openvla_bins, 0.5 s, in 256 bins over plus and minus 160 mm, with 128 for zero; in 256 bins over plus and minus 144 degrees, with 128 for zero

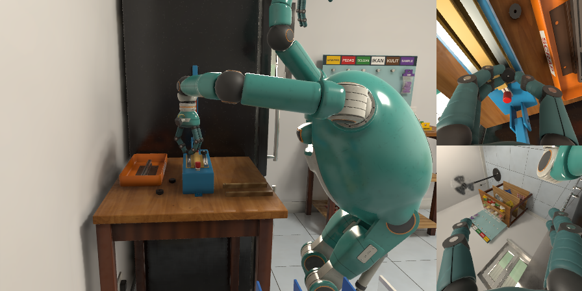R 392 -538 1329, 55 61 57, -74 67 -1, 126, tips 0 -75 146, 12 74 147, -12 74 147. L -110 17 1239, 0 98 21, -90 -9 42, 14, tips 0 17 145, 12 -15 146, -12 -14 146. Base. Camera 381, 1 -98 -21

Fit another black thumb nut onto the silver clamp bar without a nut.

128 128 128 128 128 128 255 128 128 128 128 128 128 128 128 128 130 128 128 127 183 140 0 128 128 128 128 128 128 128 128 128 128 128 128
